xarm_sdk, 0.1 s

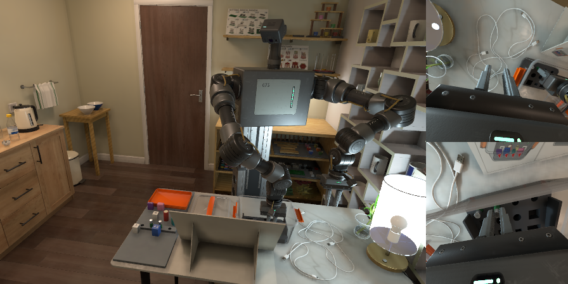R 370 -63 70, 1 -1 -100, -30 -96 0, 13. L 448 158 233, 8 -5 -100, -23 -97 3, 26. Base. Camera 1248 -516 838, -92 18 -36, 18 98 3
right.set_servo_cartesian([369.9, -63.3, 69.5, 179.9, -0.9, -17.2])
right.set_gripper_position(102)
left.set_servo_cartesian([448.3, 158.4, 232.8, 178.3, -5.2, -13.0])
left.set_gripper_position(202)
base.move(0.0, 0.0, 0.0)

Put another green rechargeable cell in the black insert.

right.set_servo_cartesian([371.5, -63.9, 63.4, 179.9, -0.1, -17.2])
right.set_gripper_position(0)
left.set_servo_cartesian([448.3, 158.0, 232.8, 178.3, -5.2, -13.0])
